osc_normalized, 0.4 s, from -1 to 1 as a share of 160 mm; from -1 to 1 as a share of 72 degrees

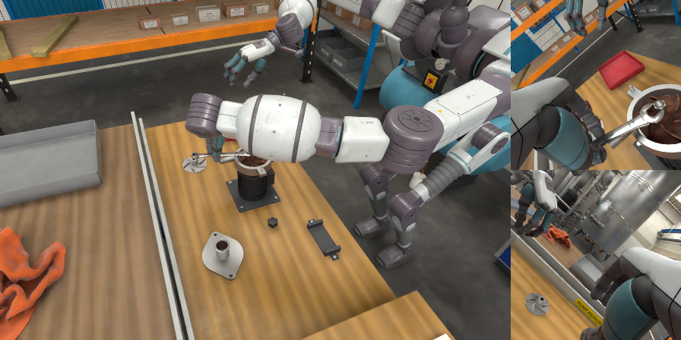R 728 -299 958, 45 -8 -89, 88 20 43, 46, tips 21 25 153, 30 91 154, 5 91 155. L 901 -19 894, 0 -5 -100, 20 98 -5, 10, tips 21 -44 153, 31 -73 155, 5 -74 154. Base. Camera 1071 723 1528, -27 -68 -68, -93 36 2

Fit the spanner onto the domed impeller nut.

[0.000, 0.000, 0.000, 0.000, 0.000, 0.000, 0.22, 0.000, 0.000, 0.000, 0.000, 0.000, 0.000, 0.000, 0.000, 0.000, -0.009, -0.022, -0.003, -0.001, -0.001, -0.023, 1.00, 0.000, 0.000, 0.000, 0.000, 0.000, 0.000, 0.000, 0.000, 0.000, 0.000, 0.000, 0.000]
